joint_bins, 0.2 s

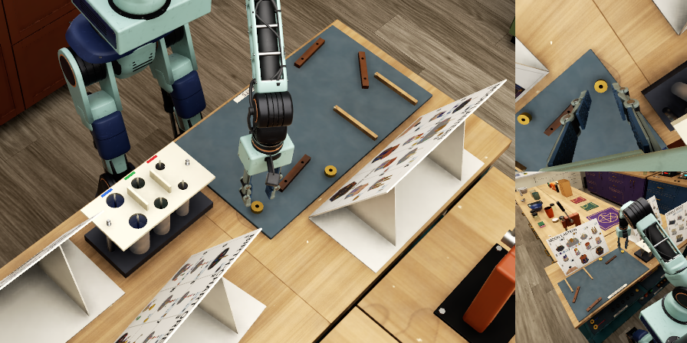R joints -16 49 -37 85 32 57 -14, 593 -75 72, 0 0 -100, -26 -97 0, 42. Torso joints 406. Base. Camera 1296 -801 1539, -41 42 -81, 62 78 9

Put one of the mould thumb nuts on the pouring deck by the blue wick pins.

130 132 130 127 130 125 127 78 128 128 128 128
